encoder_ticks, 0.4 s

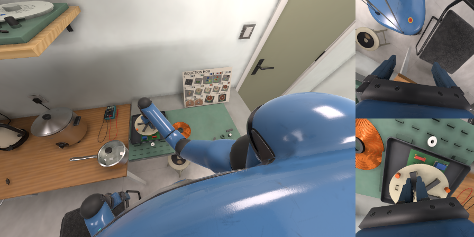R joints -17 26 84 0 -111 5, 561 -69 910, -1 -1 -100, -21 98 0, 14. L joints 13 -34 137 0 -103 -2, 221 248 861, 0 0 -100, -20 98 0, 94. Torso joints 705. Base. Camera 94 -32 1620, 51 -26 -82, -45 -89 0
1855,2347,3000,2046,790,2103,14,2198,1659,3610,2049,873,2029,94,705,0,0,2048

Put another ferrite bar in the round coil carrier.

1854,2365,2942,2046,833,2092,0,2199,1660,3610,2049,873,2028,94,705,0,0,2048
